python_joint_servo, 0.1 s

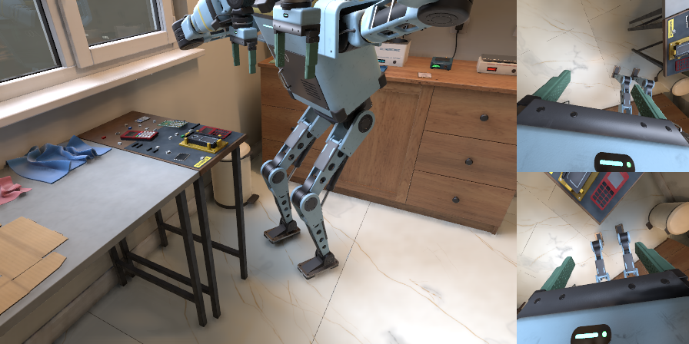R joints 110 4 -65 122 -84 115 -63, 299 14 1004, 0 0 -100, 0 -100 0, 110. L joints 23 108 29 117 117 -101 35, 365 415 1094, 0 0 -100, 0 -100 0, 110. Torso joints 385. Base. Camera 790 1057 1288, -39 -76 -52, -88 47 -3
right.servo_j([1.923, 0.062, -1.138, 2.122, -1.473, 2.008, -1.091])
right.gripper.move(0.110)
left.servo_j([0.402, 1.876, 0.507, 2.040, 2.034, -1.770, 0.612])
left.gripper.move(0.110)
torso.move(0.385)
base.move(0.000, 0.000, 0.000)

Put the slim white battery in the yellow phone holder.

right.servo_j([1.923, 0.060, -1.138, 2.123, -1.474, 2.008, -1.090])
left.servo_j([0.403, 1.876, 0.506, 2.040, 2.033, -1.772, 0.611])
base.move(0.013, -0.024, 0.083)
